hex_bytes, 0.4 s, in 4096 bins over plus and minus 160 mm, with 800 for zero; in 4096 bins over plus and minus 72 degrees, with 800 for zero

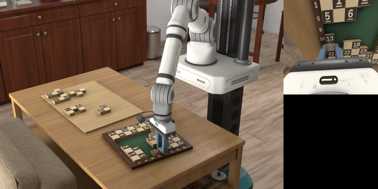R 64 807 1227, 0 100 0, -49 0 87, 26. Base. Camera 835, -1 43 90, 100 2 0

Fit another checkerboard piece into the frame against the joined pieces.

7FB8018097FD7FA8019FC800800800
